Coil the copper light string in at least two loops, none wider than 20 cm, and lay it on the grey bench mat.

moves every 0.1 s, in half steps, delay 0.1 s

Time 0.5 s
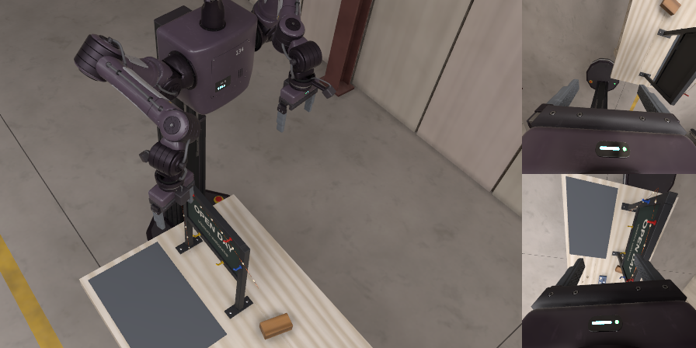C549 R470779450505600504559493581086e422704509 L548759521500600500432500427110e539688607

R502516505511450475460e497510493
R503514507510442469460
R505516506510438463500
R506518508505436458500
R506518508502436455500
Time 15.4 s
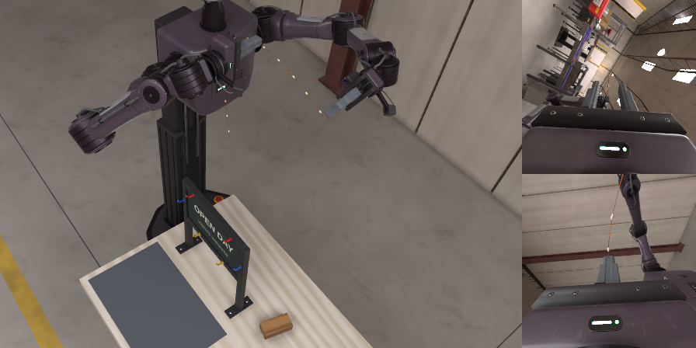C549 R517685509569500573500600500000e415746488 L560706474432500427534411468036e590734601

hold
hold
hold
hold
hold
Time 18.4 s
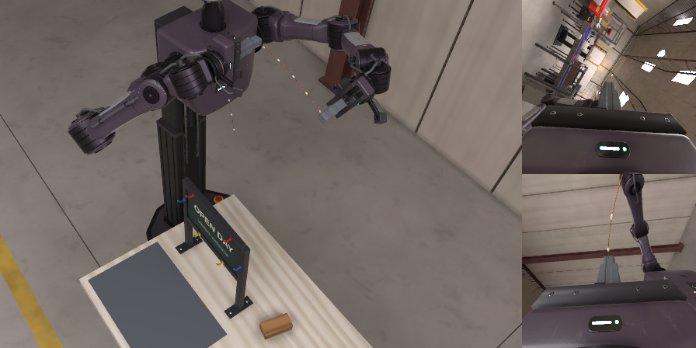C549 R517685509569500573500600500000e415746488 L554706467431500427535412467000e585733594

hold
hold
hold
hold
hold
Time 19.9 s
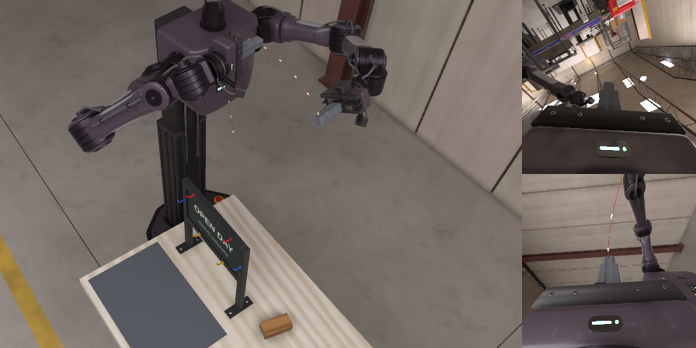C549 R517685508568500573501600499000e415745488 L552710469432500427566458438000e588740595

R511492495496500495500 L486506517562500565500
R513492494496500495500 L486500517560500565500
R514494492496500495500 L486496517560500565500
R513492490495500494500 L486490517562500565500
R514490492493500494500 L484486518562500565500
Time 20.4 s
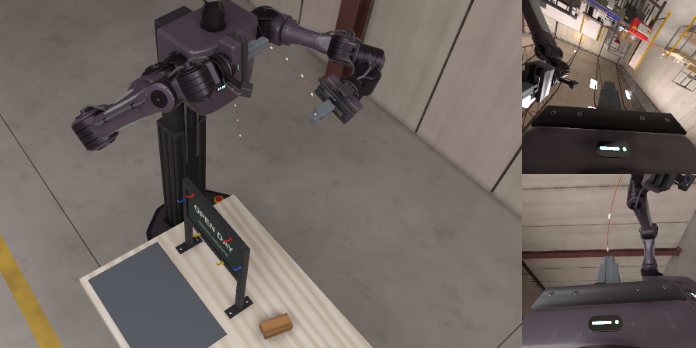C549 R521683505568500573505600496000e418742487 L549711473432500427567542438000e589748593

R516490491493502494500 L482480519560500565500
R517490490495502494500 L483474521561500567500
R517490490495500494500 L481468522562500566500
R518490487493500494500 L481464522562500565500
R518490487492500492500 L479462522562500565500
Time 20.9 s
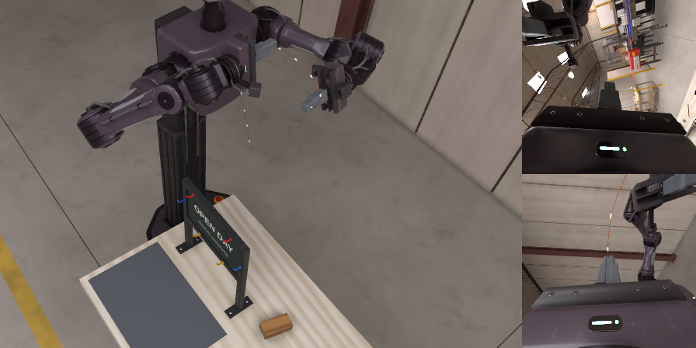C549 R525681501568500573511599490000e422738486 L544706477432500427520596482000e586751589

R517490488494500492500 L480460524562500565500
R517490488495500494500 L480456524560500565500
R517490488495500494500 L481454526560500565500
R516490491493500494500 L484452529562500565500
R516490491493500494500 L492452536562500566500
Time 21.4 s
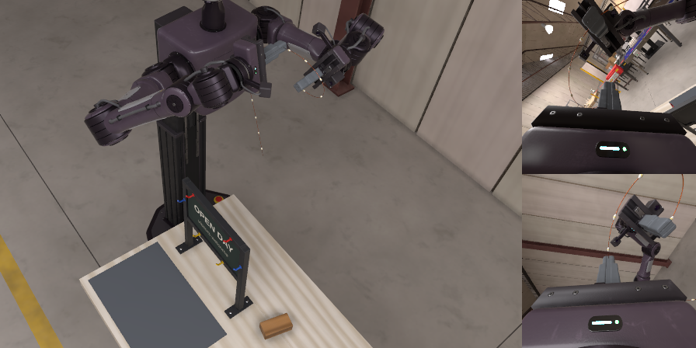C549 R530678496568499573518597484000e428735486 L539694482432500427459583538000e581749584

R516490491495500494500 L496454541562500566500
R516492493496500495500 L497454538560500565500e497474503
R513492494496502495500 L494456531560500565500e503468512
R511492495496502495500 L491460524562500565500e498466510
R508494494497500497500 L489464516562500566500e494466505
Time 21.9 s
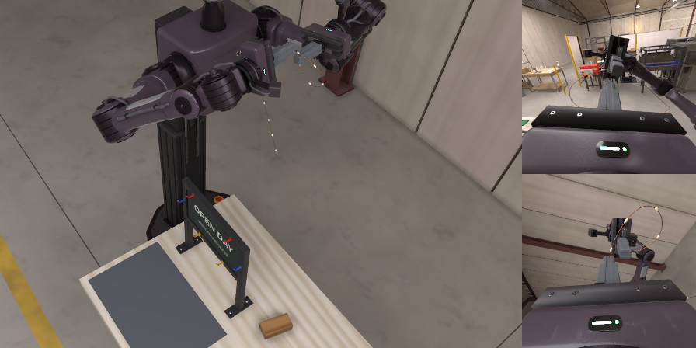C549 R535676493568500573523595479000e432731485 L537682490432500427427511568000e580742583

R506494495497500497500 L491468510562500566500e491472504
R505496498498500496500 L496472506560500565500e489474500
R504496500 L500478504552500558500e496476506
L503484503545500548500
R502498505 L504490505532500534500
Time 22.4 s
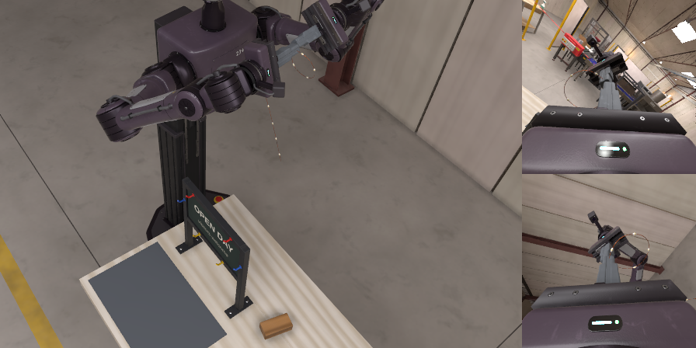C549 R536675490568499573525594477000e435730485 L536674492432500427445434551000e578734585

R501498506 L502494504521500523500
hold
hold
R500498504502500504500 L498506505491500491500
R501498506507500510500 L497514508480500480500
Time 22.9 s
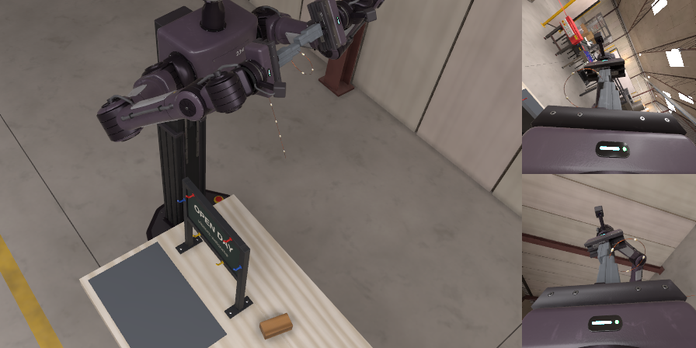C549 R537675490568499573525594477000e435730485 L537673491432501427459417537000e576732584

R501498506514500516500 L496522511468500468500
R501498506520500520500 L493530514459500457500
R500500504520500520500 L488532516455500452500
R498500505518500521500 L484532518457500453540
R498498505514500518500 L484526518465500461540
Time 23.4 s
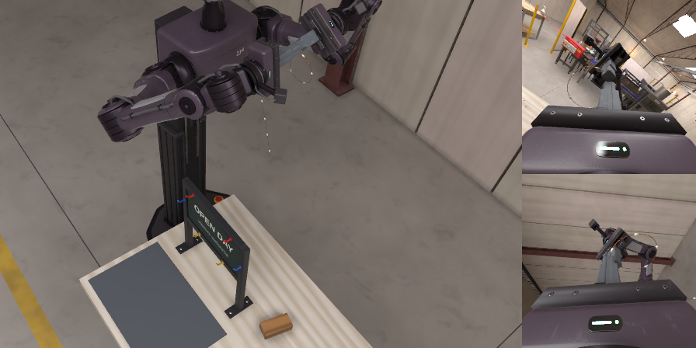C549 R537675490568499573511599491000e436730485 L535679493432500427437450559000e581741586

R498496505512500512500 L486520517472500471540
R499498507508500508500 L492510512484500483540
L497502508495500494540
L500498504500500500540
L500498504501500502534
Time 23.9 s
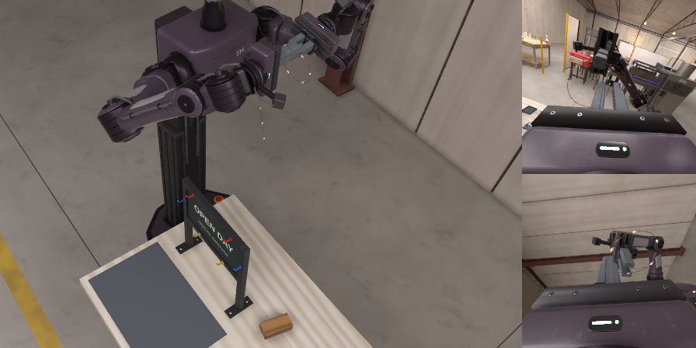C549 R537675491568500573500600500000e436730485 L532684496432500426428479566020e584745588

hold
R500498504
hold
hold
hold
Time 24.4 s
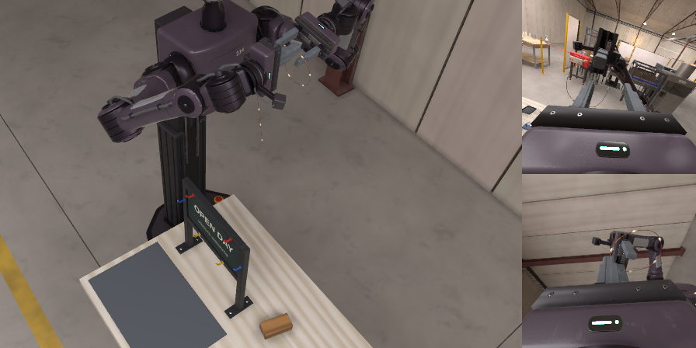C549 R537675490568500573500600500000e436730485 L532684496432500426428479566054e584745588

hold
hold
hold
hold
hold
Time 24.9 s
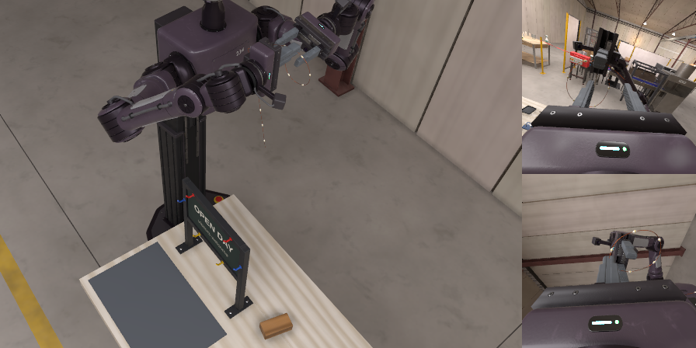C549 R537675490568500573500600500000e436730485 L532684496432500426428478566054e584745588

hold
hold
hold
L508500512
L515500519
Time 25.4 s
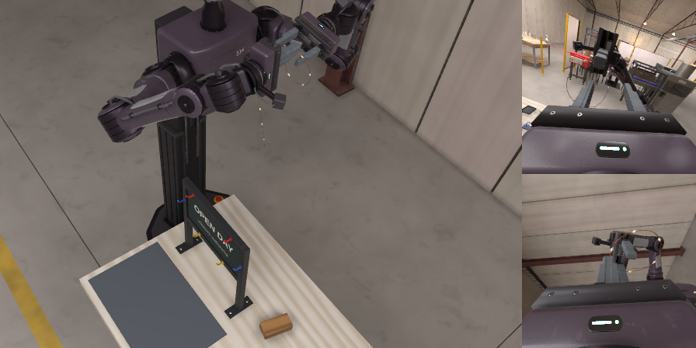C549 R537675491568500573500600500000e436730485 L532684496432500426428478566054e584745588

L523498531
L528500538499502498481
L527514536498500496500
L520532530496500495500
L509554520493500494500
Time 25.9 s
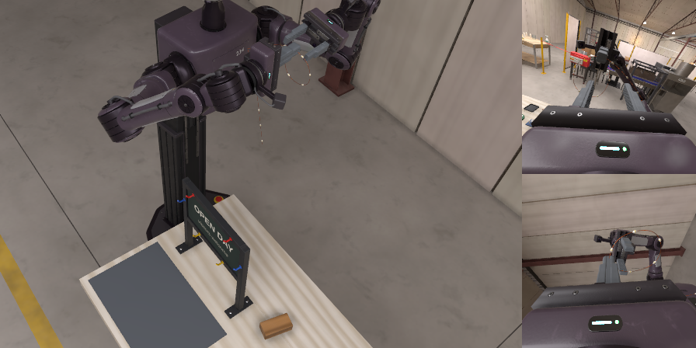C549 R537675491568500573500600500000e436730485 L538685503432501427428480566054e588748592

L499574512492502492500
L495594509491502489500
L493608510487500486500
L494614511487500486500
L492614512487502486500
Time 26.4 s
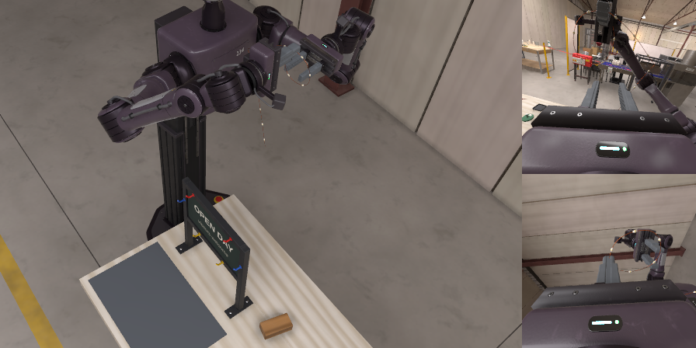C549 R537675490568500573500600500000e436730485 L539708505432500426427492568035e591769597

L487612506487502486500
L484612498487500486500
L480614494488500488500
L476612491488502488500
L479598492488502488500
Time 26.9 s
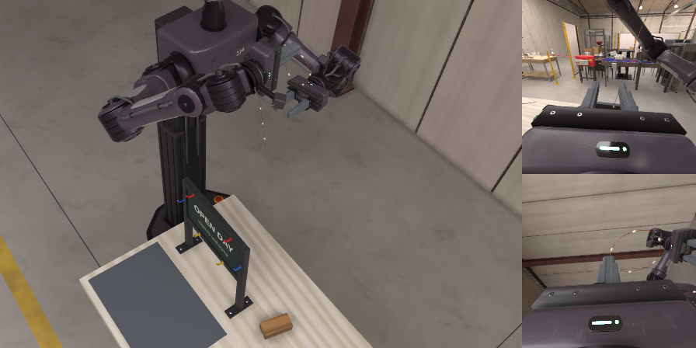C549 R537675491568500573500600500000e436730485 L535740505432500427427510568035e588793608

L486584498491500489500
L492562501492500492500
L495540504496500495500
L498520505
hold
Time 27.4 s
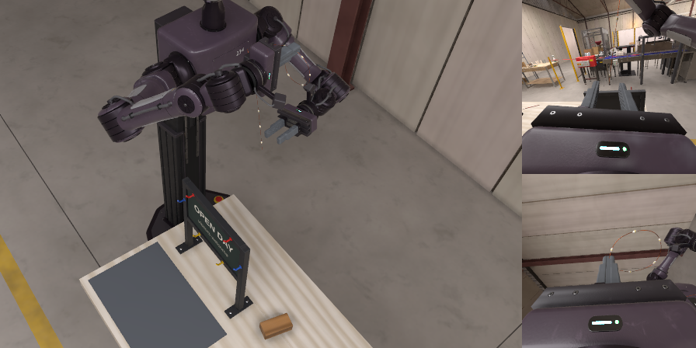C549 R537675491568500573500600500000e436730485 L531761503431500427429522567035e584803616

L499498503
hold
hold
hold
hold
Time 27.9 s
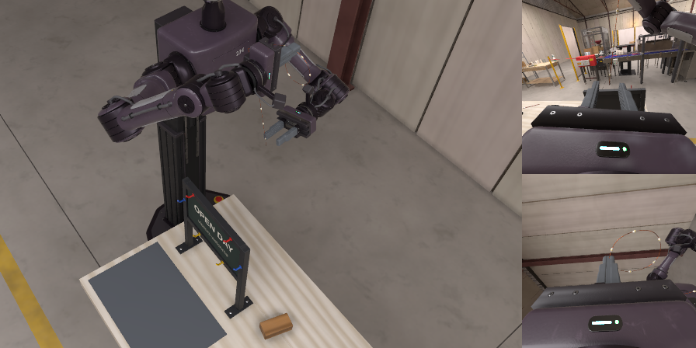C549 R537675490568500573500600500000e436730485 L531762503431501427429522567035e583804616

L502496504
hold
hold
hold
hold
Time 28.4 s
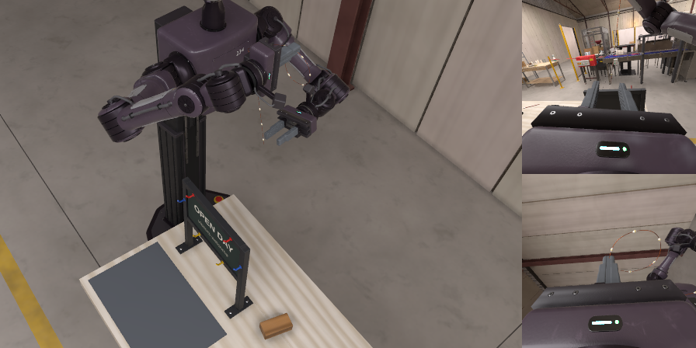C549 R537675491568500573500600500000e436730485 L531761503431501427429522567035e584804616

hold
hold
hold
hold
hold
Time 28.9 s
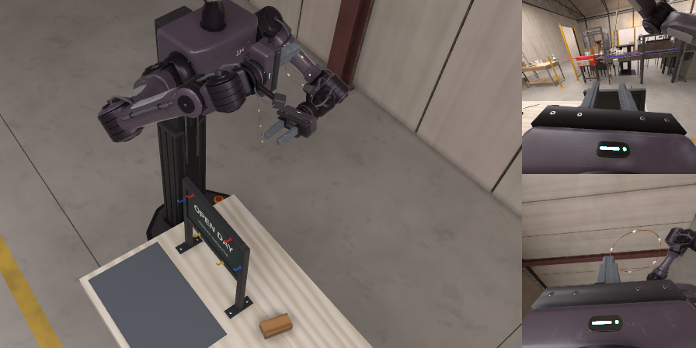C549 R537675491568500573500600500000e436730485 L531761503431501427429522567035e584804616

hold
hold
hold
hold
hold
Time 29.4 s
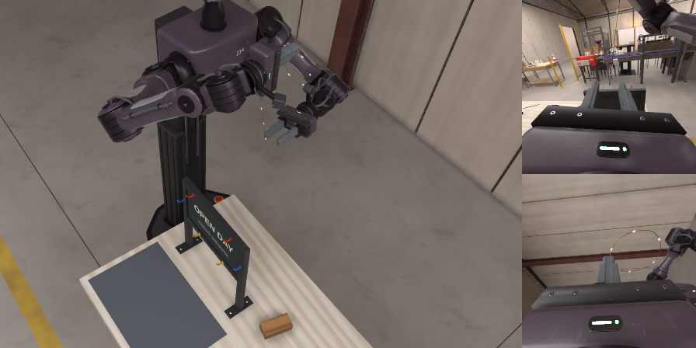C549 R537675491568500573500600500000e436730485 L531761503431501427429522567035e584804616

hold
hold
hold
L491500495498500501495
L481502487
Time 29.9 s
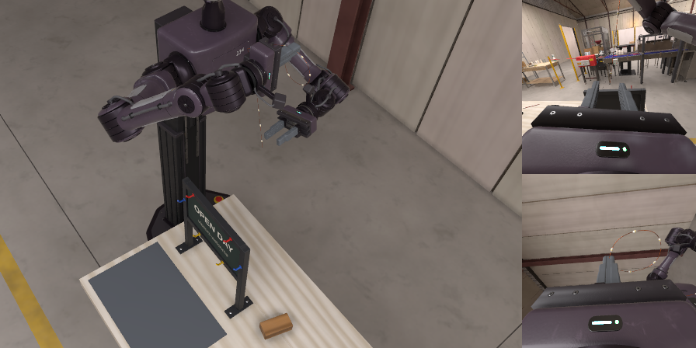C549 R537675491568500573500600500000e436730485 L531761503431501427429522567035e584804616

L472502477
L467502471
L471500474
L479500483
L491498495
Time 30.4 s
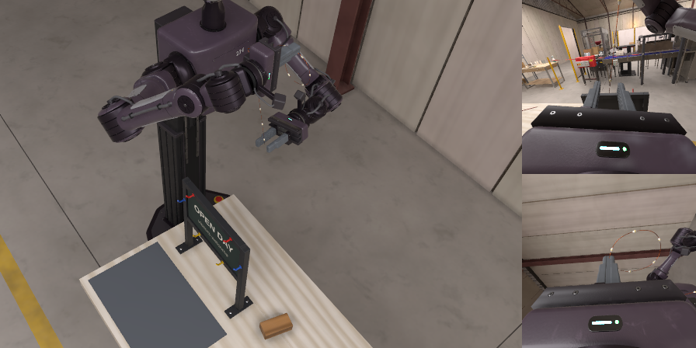C549 R537675490568499573500600500000e436730485 L524762496431500427429522567030e581804609

hold
hold
L500498504500498500470
hold
hold
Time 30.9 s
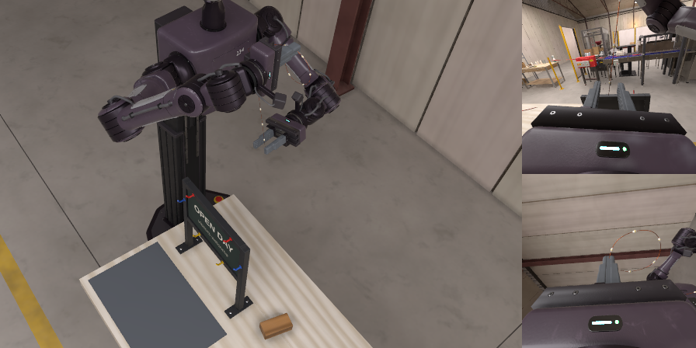C549 R537675491568500573500600500000e436730485 L523762495432500427429522566030e580804608

hold
hold
hold
hold
hold
hold
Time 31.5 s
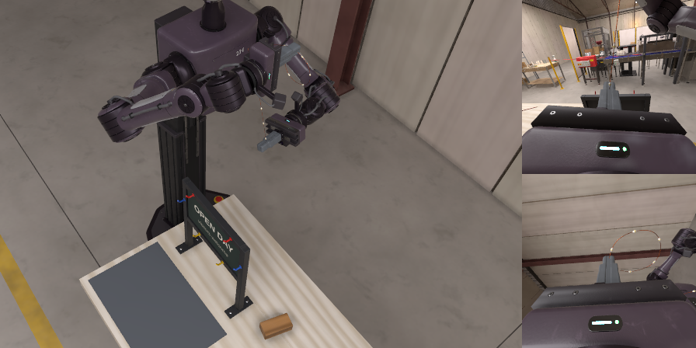C549 R537675491568500573500600500000e436730485 L523762495432500427428522566000e580804608

L493496510493502494500
L486492517488502488500
L474486529481500482500
R500498504499500503500 L464480538473500473500
R499498507502500504500 L455472546462500458500
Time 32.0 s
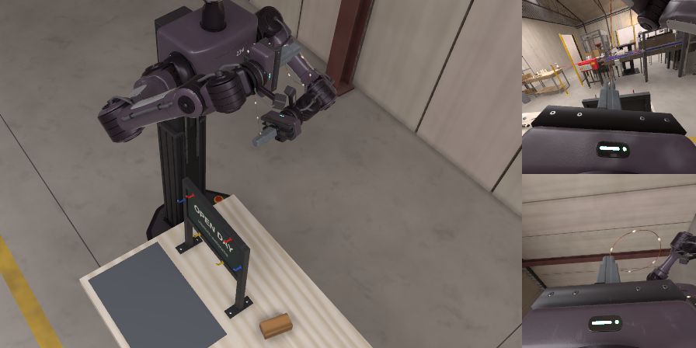C549 R537675490568500573500600500000e436730485 L519760499431499427432537564000e580804609

R499498507503500503500 L450462551450500446500
R500500504504500505500 L458456543443500440500
R499500503505500506500 L470452531439500437500
R502498504506500508500 L486452517439500437500
R502498504509500509500 L499448507439500437500
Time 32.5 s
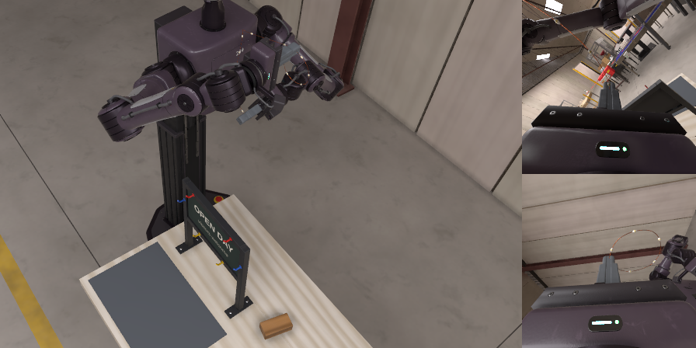C549 R537675491568500573495600504000e436730485 L508749509431500427469590529000e586797610

R500498504509500511500 L508444499441498436500
R500500504512500512500 L514442492441498436500
R498498505512500512500 L522440490440500439500
R498498505513500514500 L529440491442500438500
R501498506513500514500 L534440493443500440500
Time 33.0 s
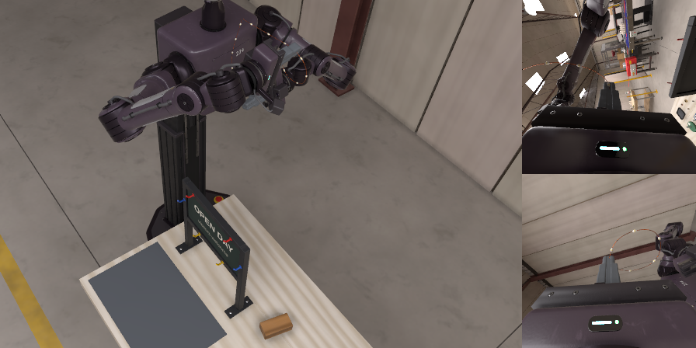C549 R537675490568500573484598515000e437730485 L512734506432500427528592474000e593781606

R501500506513500514500 L539438498444500442500
R500498504514500516500 L540438502444500442500
R500498504514500516500 L537436503443500440500
R499498507514500516500 L529432502442500438500
R498500505515500515500 L525426502441500436500
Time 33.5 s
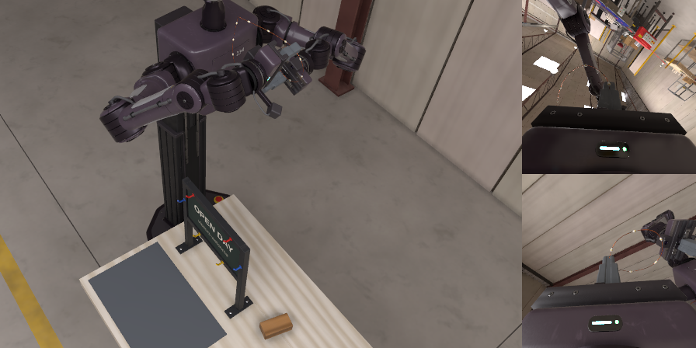C549 R537675491568500573470591528000e437730485 L522717505431500427567537436000e598764609

R498498505515500515500 L517422499439498437500
R499498503514500516500 L510422498439498437500
R500498504513500514500 L503420503441500436500
R501500506513500514500 L501418506439500437500
R501500506510500513500 L497420508439500437500
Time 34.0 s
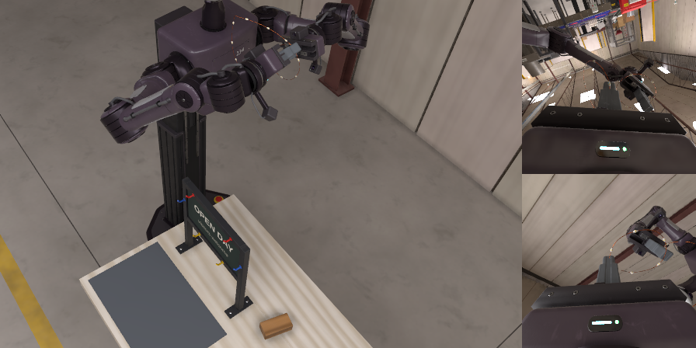C549 R537675490568500573457581540000e438730484 L526695504431500427565455439000e597744611

R500498504509500511500 L494420511439500437500
R498498505509500509500 L489424516439498437500
R498498505508500508500 L484432518439498437500
R500498504505500506500 L480442524440500435500
R500498504504500505500 L477452528441500436500
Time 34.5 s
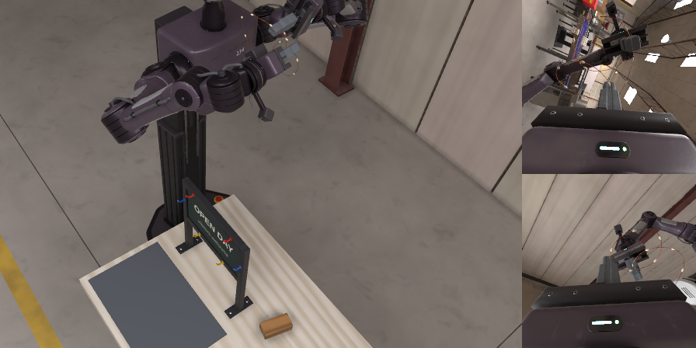C549 R537675490568500573450573547000e438730484 L523675507432500427519403483000e592726614

R501498506503500503500 L477466528448500447500
L480480524456500456500
L485490520468500466500
L489496516479500478500e495486518
L493500510489500490500
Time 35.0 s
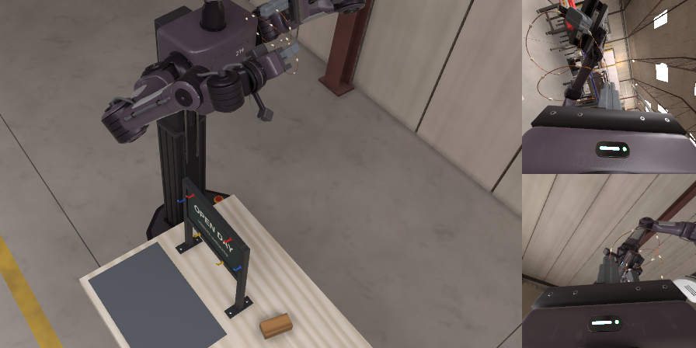C549 R537675491568500573449571548000e438730484 L517668512431500427476406523000e589717620

L497502508497500499500
R500500504491500491500 L500524504512500512500e509510505
R500500504480500480500 L504552500526500528500
R501498506468500468500 L517584488543500547500
R501498506459500457500 L534606474557500560500
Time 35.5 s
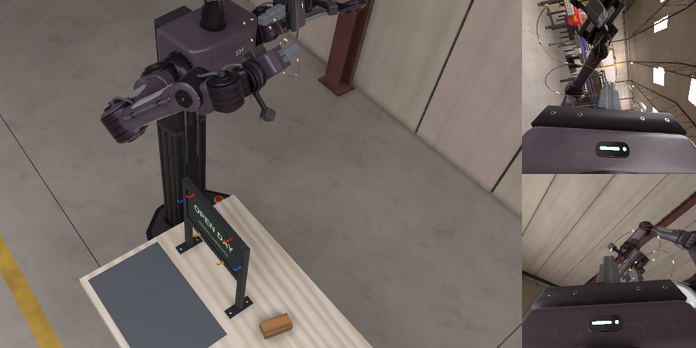C549 R536675490568500573457581540000e438730484 L517677512431499427488402513000e590718623

R502500504455500452500 L551606458562500565500
R499500503457500453500 L561592445559500564540
R497498503462500460500 L561566445550502554540
R498498505471500469500 L551542453538502542540
R497498508484500483500 L529520476521500522540
